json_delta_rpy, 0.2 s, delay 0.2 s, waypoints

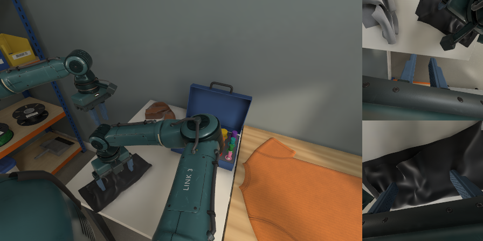R 346 88 19, 1 0 -100, 92 -40 1, 104. L 444 191 185, 0 -9 -100, -99 11 -1, 26. Base. Camera 78 -235 605, 73 24 -64, 35 -93 5

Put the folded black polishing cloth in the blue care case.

{"right": {"position": {"x": -0.9, "y": 1.4, "z": 10.7}, "rotation": {"roll": -0.3, "pitch": 0.0, "yaw": -0.3}}, "left": {"position": {"x": 0.6, "y": -0.3, "z": 0.4}, "rotation": {"roll": 0.0, "pitch": 0.0, "yaw": -0.3}}, "base": {"forward": -0.4, "left": 0.5, "turn_left": 0.0}}
